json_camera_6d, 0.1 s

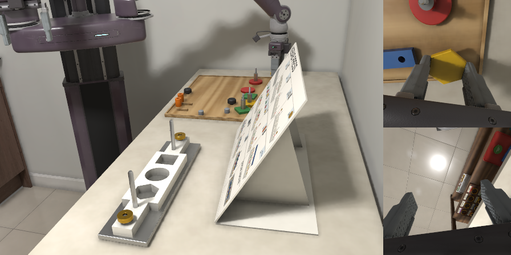R -430 -236 923, 5 90 42, 97 -14 18, 94. L 343 -225 1405, 5 91 42, 50 -39 77, 48. Base. Camera 465, -6 -90 -42
{"right": {"position": [-0.430, -0.236, 0.923], "rotation": [-0.218, -0.404, 0.889, 0.975, -0.140, 0.175], "gripper": 0.094}, "left": {"position": [0.343, -0.225, 1.405], "rotation": [-0.862, -0.172, 0.477, 0.504, -0.387, 0.772], "gripper": 0.048}, "base": [0.000, 0.000, 0.000]}

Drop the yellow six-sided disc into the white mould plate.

{"right": {"position": [-0.430, -0.238, 0.926], "rotation": [-0.218, -0.401, 0.890, 0.975, -0.139, 0.176], "gripper": 0.094}, "left": {"position": [0.343, -0.225, 1.407], "rotation": [-0.862, -0.171, 0.477, 0.504, -0.386, 0.773], "gripper": 0.038}, "base": [0.012, -0.006, 0.000]}
